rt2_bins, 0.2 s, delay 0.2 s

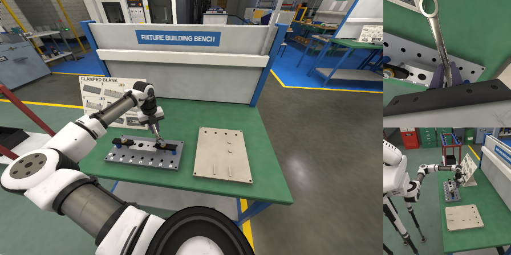R 689 264 83, 0 0 -100, 55 -84 0, 18. Base. Head 8 44. Camera 251 11 556, 71 10 -70, 14 -99 0

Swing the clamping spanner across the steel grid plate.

0 125 125 128 128 128 128 255 128 128 128 128 128
